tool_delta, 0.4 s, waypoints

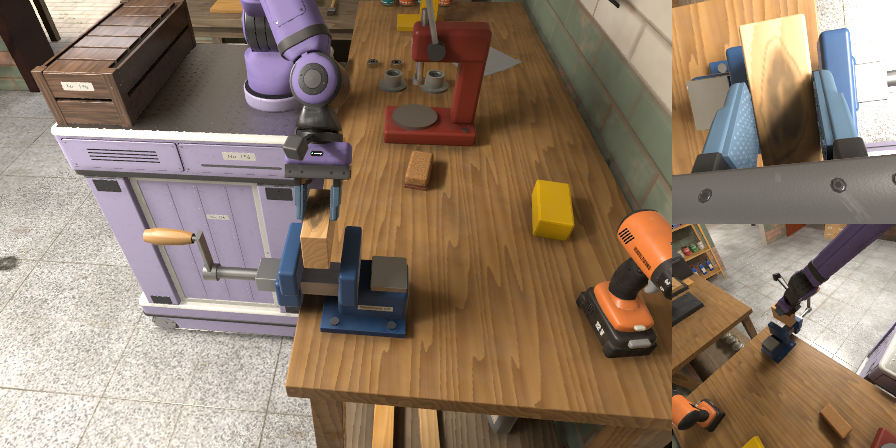R -39 471 518, -5 82 -58, -100 1 9, 40. Camera 1584, -2 69 72, 100 2 0

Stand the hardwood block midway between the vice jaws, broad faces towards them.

R471505543499500501490
